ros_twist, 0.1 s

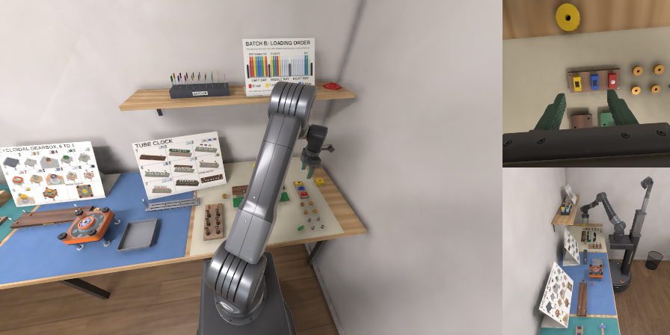R 508 -396 122, 0 1 -100, -100 -1 0, 60. Base. Head -9 41. Camera -85 -14 723, 74 -11 -66, -15 -99 0

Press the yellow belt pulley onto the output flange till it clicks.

twist: {linear: {x: 0.053, y: -0.214, z: -0.051}, angular: {x: -0.02, y: -0.02, z: -0.05}}
gripper: {position: 0.060}
cmd_vel: {linear: {x: 0.000, y: 0.000}, angular: {z: 0.00}}
head: {pan: 0.00, tilt: 0.00}
